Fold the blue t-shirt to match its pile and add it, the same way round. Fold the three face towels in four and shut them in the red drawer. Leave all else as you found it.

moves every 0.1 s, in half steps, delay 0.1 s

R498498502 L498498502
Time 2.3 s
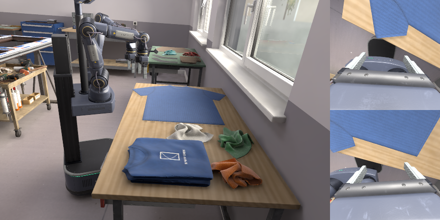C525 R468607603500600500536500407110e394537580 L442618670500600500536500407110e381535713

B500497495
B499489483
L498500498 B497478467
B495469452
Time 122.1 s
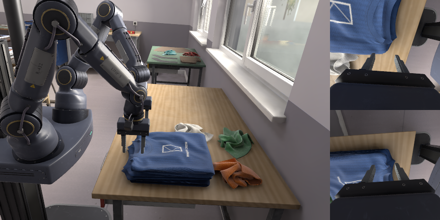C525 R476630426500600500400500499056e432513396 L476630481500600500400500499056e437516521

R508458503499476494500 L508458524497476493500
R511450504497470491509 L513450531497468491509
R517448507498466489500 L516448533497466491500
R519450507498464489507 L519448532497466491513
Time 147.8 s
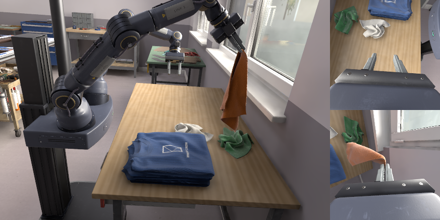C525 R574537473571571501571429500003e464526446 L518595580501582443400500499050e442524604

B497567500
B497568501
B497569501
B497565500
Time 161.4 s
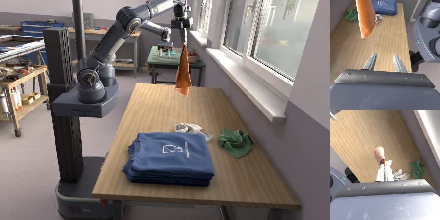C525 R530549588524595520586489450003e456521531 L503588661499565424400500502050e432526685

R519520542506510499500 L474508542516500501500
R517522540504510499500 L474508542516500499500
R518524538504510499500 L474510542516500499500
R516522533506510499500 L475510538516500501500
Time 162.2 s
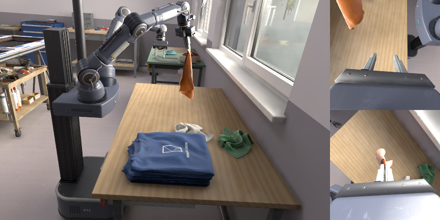C525 R537561603527593523578493438003e463527541 L494592677499581441400500502050e425522683

R484542485 L492506501508500499500
R475548479501498494500 L492504499508500499500
R470552474499498494500 L492504497508500499500
R464556471499498494500 L491504496506500499500
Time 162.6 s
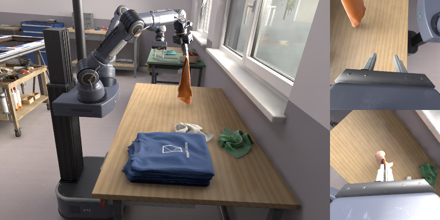C525 R534571600531592523578490438003e460524534 L493594678499584446400500502050e424520681

R463556469499498494500 L492504499506500499500
R463554469499496494500 L492504499506500501500
R465552469495494493500e482490466 L493502495506500501500
R465550467493492493500e483492473 L493502495504500499500
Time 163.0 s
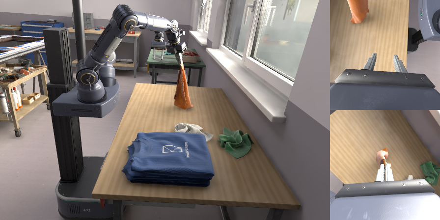C525 R527583594535591523579485440003e454519524 L491595678499587450400500502050e423519680

R463548467492490490500 L493502495504500499500
R462548465492490490500 L491504494506500499500
R460548462492492490500 L491502494
R458550460492492490500 L493502493504500501500
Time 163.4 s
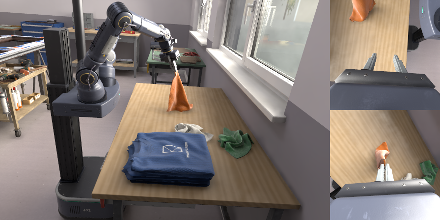C525 R519594587540590520581476447003e448517519 L490596677499588453400500502050e421517679

R458548462492490490500 L495502493506500501500
R458548460492490490500 L495504493
R460548462492490490500 L493502493504500499500
R462548465492492490500 L495502493506500499500
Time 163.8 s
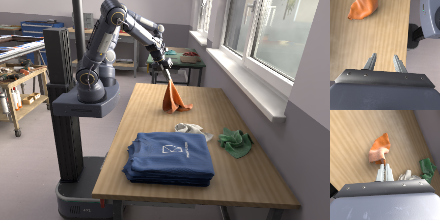C525 R510605579545588517583467454003e442514516 L489597676499590456400500502050e420517678

R460548464489492492500 L496502491
R459546466489492492500 L496502491504500501500
R458548464487492492500 L497502493504500499500
R460548464487492492500 L497502491504500499500
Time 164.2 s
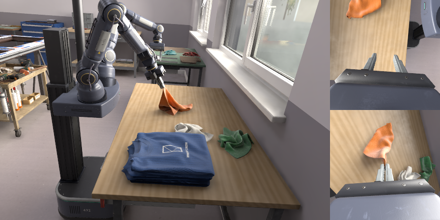C525 R502616572549586513583458462003e439512518 L488598674499591459400500502050e419516676

R460548464487492492500e510504510 L498504489504500501500
R462548465487492492500 L500502490504500501500
R462546465489492492500 L500502490506500499500
R461544467489490492500 L498502489
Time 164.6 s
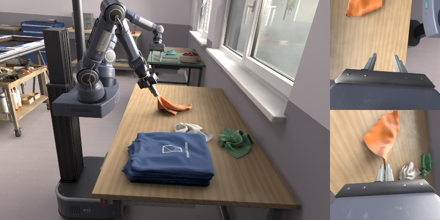C525 R493627564554584508582450472003e441512520 L489599673499593462400500502050e419515676

R465542469489490492500 L498502487504500501500
R466544472489492492500 L498502487504500501500
R468542474489492492500 L498504487504500499500
R470538474489494492500 L499504486506500499500
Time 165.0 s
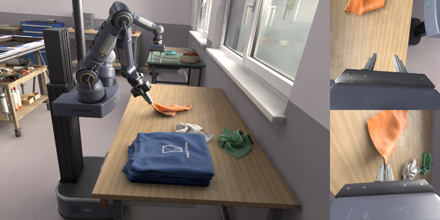C525 R486637558558581506581444481003e450517521 L489600670499594465400500502050e418515675

R470538472489494494500 L497502483506500499500
R472538475491494496500 L497502481504500499500
R472538475491494494500 L498504477506500501500
R474536477491494494500 L498504475506500501500
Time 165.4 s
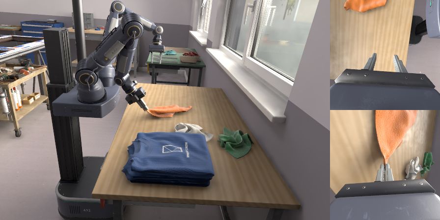C525 R480645553561579502579440490003e462527523 L488601667500595469400500502050e418514673

R476534477491496496500 L498504475504500499500
R478532478491496496500 L496504475504500499500
R481524482493496495500 L498502479504500501500
R486516487494496497500 L499500484504500501500
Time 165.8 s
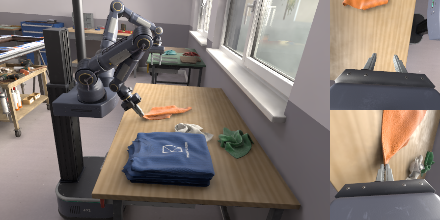C525 R475653548563577499577437497003e474540527 L488602662499596473400500502050e417513672

R493508495
L496500497
hold
hold
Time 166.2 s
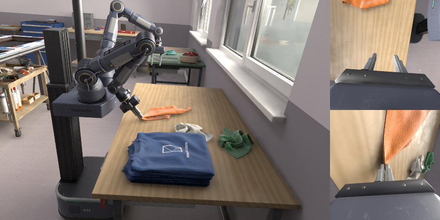C525 R474654547564577499577436499003e477546528 L488602660499597474400500502050e417513672

R505490505502502500500 L499498496498500500500
R512478510504502503500 L501500494
R522464516507504505500e443420480 L501502494496500499500
R527454521511506508500e423406474 L501502494494500499500
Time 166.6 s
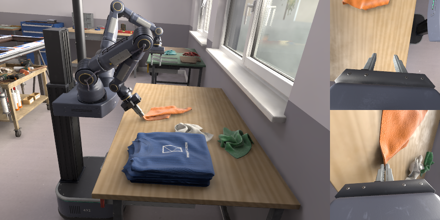C525 R476651549563578499578437496003e474541527 L489603659499596473400500502050e418513672

R528448525510506510500 L501500494494500501500
R530450526510506510500 L501500492494500501500
R532450526512506510500 L501502492494500499500
R532448526510506510500 L501502492494500499500
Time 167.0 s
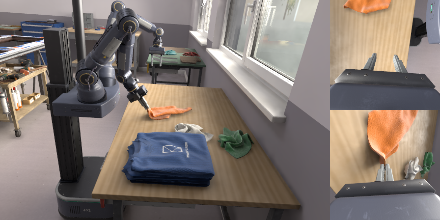C525 R483640554557582503582443487003e457522522 L489603658499595468400500502050e419514673

R532448526510510510500 L499502494492500499500
R533448530510514510500 L501500496492500499500
R535450531510516512500 L501500496494500501500
R537448531510516512500 L501500494494500501500
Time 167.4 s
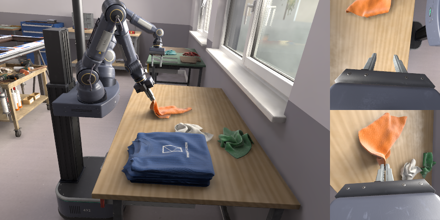C525 R490629561551586505584451477003e442513521 L490604657499593463400500502050e420514674

R537448533510514512500 L499500494494500499500
R537448533510514512500 L499500496494500499500
R535448531510516512500 L499500496494500501500
R534448528510516512500 L501500494494500501500
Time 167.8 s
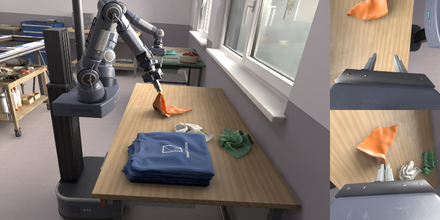C525 R500618568544589506584461464003e438511521 L490604656499591459400500502050e421515675

R532450528510514512500 L499500494494500499500
R532448528510514512500 L499502496494500499500
R526448523510516512500 L499502496494500501500
R525448519510520512500 L501500494494498501500
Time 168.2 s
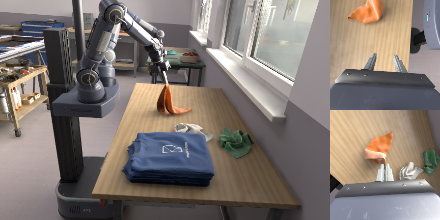C525 R508605575536593509582473450003e440512519 L491605655499589454400500502050e422516676

R524446514508526512500 L501500492492500499500
R522444512506530511500 L501502492492500499500
R522444514506532511500 L501502492492500501500
R522442512508532514500 L502502490492500501500
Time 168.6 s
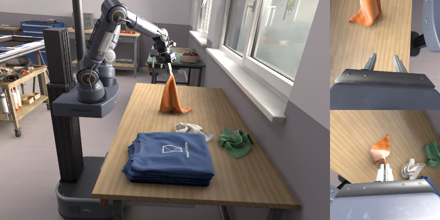C525 R512595578530595507573482435003e442513521 L491605654499586450400500502050e423517677

R520440512508534514500 L504504491492500501500
R519444509506532511500 L504504489492500499500
R517446509506532511500 L502504488492500499500
R511450506508532512500 L502502488492500501500
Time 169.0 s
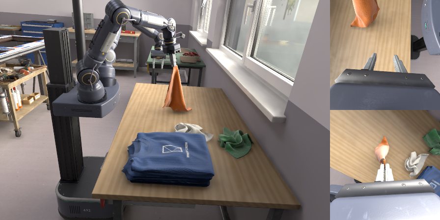C525 R517582581522597506556492418003e445514525 L492607652499583444400500502050e425519679

R507454505508534512500 L502502488492500501500
R504460503506534513500 L502502490492500499500
R500466500504534511500 L500502490492500499500
R498472498503534509500 L500502490494500501500
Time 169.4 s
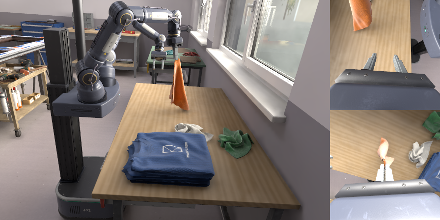C525 R519573582514599506534501406003e448515529 L493607650499579439400500502050e426520680

R497472495501534506500 L500502490494500501500
R495474493499532506500 L501500492494500499500
R495484495499520504500
hold
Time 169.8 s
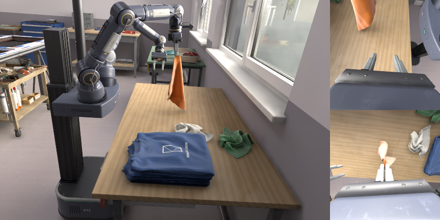C525 R519567581511599504510503401003e449516533 L494608649499576436400500502050e427522682

hold
hold
L498500498
R498498498500502500500
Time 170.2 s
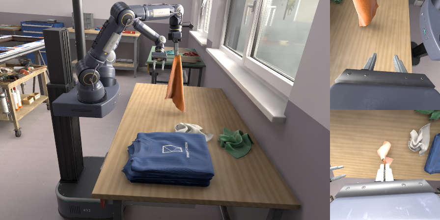C525 R519567581510599504509503400003e449516533 L494608649499576436400500502050e427522682

R497490495500514502500 L499500494498500500500
R495480493499528504500 L499500492496500501500
R496476491499534506500 L499500492494500501500
R494476491501536506500 L500500490494500499500
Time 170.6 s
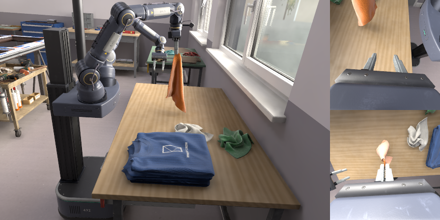C525 R519564581509600502495502400003e449516534 L494608648498575434400500502050e428522682

R494478491501536506500 L500500490496500499500
R492478488499536506500 L500500490496500499500
R492482488499534506500 L502500490494500499500
R492482488499534506500 L501502492494500501500
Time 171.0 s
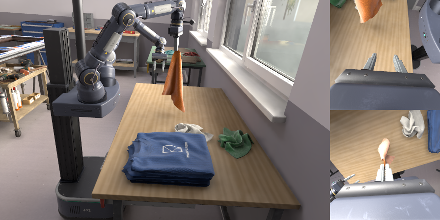C525 R518560579504600500469501405003e450517537 L494609646499572431400500502050e429523683

R494484491499536508500 L500500490494500501500
R494488491501534508500 L500500490496500499500
R492490490501534506500 L502502490496500499500
R492490488499536506500 L500502488494500499500
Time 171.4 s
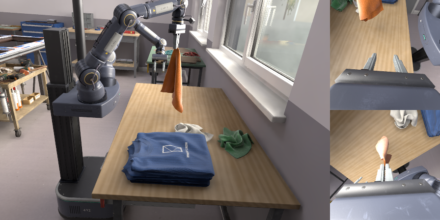C525 R516557577498600500442498418003e451518539 L495610644499569428400500502050e431525684

R492494490499536506500 L500502488494500499500
R493498493499534504500 L502500488494500501500
R492498490497536504500 L502500486494500501500
R492498490497536504500 L500502486494500499500
